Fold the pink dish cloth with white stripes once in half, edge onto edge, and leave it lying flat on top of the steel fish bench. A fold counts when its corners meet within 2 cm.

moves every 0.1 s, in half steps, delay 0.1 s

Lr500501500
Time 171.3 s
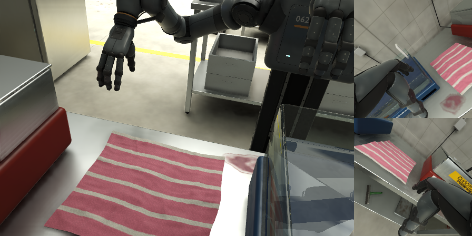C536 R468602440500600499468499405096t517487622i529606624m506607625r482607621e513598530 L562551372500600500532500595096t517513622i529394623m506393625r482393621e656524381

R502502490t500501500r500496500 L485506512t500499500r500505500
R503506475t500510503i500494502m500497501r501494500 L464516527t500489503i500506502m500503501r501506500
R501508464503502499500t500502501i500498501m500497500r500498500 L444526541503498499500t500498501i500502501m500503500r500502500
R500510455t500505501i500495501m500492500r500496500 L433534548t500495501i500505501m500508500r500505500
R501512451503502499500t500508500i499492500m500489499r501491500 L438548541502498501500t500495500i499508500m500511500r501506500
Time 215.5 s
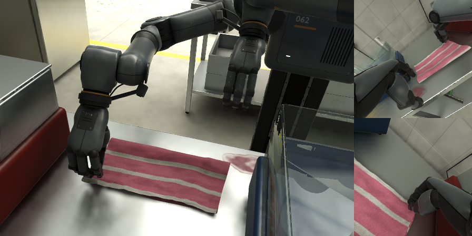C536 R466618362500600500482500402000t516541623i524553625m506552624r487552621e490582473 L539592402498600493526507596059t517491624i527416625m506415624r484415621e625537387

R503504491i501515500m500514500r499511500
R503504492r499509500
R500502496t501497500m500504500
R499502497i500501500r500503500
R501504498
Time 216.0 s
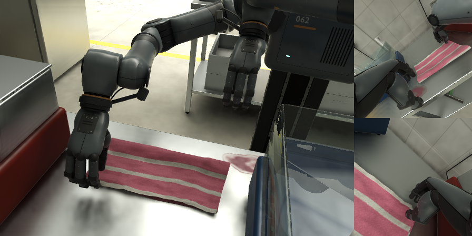C536 R466618360500600499482499402031t516523623i526571625m506570625r485570621e491583471 L539592402498600493526507596059t517491624i527416625m506415624r484415621e625537387

R501508498
R500510500
R502508501
R502504501
hold
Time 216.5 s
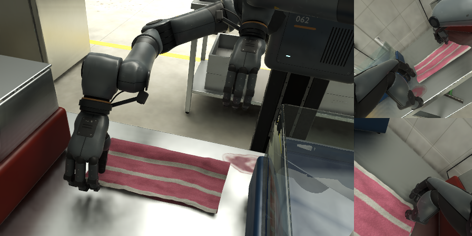C536 R466620360500600499482499402032t517523623i526571625m506571625r485571621e491584471 L539592402498600493526507596059t517491624i527416625m506415624r484415621e625537387

hold
hold
R500502500
R500504500
R500504500
R500504500
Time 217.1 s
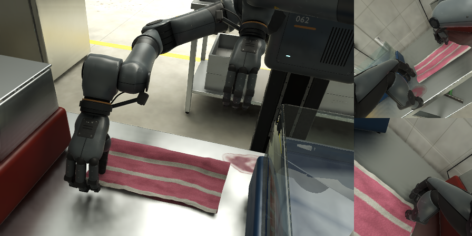C536 R466621360500600499482499402032t517523623i526571625m506571625r485571621e491584471 L539592402498600493526507596059t517491624i527416625m506415624r484415621e625537387

R500504500
R502504501
R502504501
R500504500
R499504502
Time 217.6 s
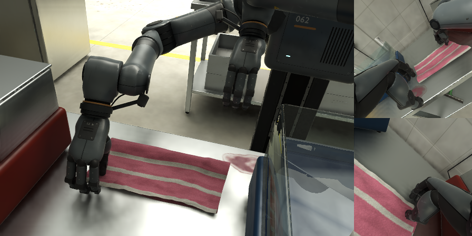C536 R466622360500600499482499402032t517523623i526571625m506571625r485571621e491585471 L539592402498600493526507596059t517491624i527416625m506415624r484415621e625537387

R500504500
R500506500
R500500500
hold
hold
hold
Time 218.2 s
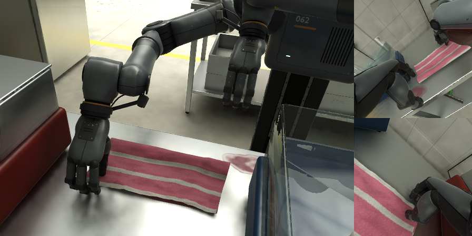C536 R466623360500600499482499402031t517523623i526571625m506571625r485571621e491585471 L539592402498600493526507596059t517491624i527416625m506415624r484415621e625537387

hold
Rt500500501
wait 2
R500504500t500502500i500498500m500499500r500499500
R499504502m500498500r500498500
R501504503t500503500m500499500r500499500
R500504504t500503499i500498499r500495500
R500504504t500506499i500496499m500499500r501493500
